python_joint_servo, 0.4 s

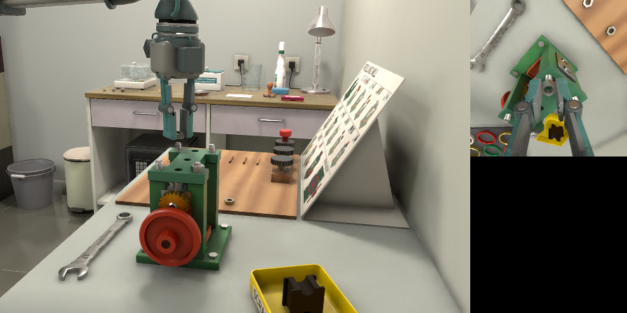R joints -8 95 125 125 0 -96 -127, 750 97 181, 0 -1 -100, 71 70 -1, 16. Torso joints 653. Base. Camera 931 -569 336, -13 95 -28, 99 14 3
arm.servo_j([-0.139, 1.664, 0.125, 0.125, -0.005, -1.667, -2.214])
arm.gripper.move(0.016)
torso.move(0.653)
base.move(0.000, 0.000, 0.000)

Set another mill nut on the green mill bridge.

arm.servo_j([-0.139, 1.653, 0.125, 0.125, -0.005, -1.657, -2.213])
arm.gripper.move(0.000)
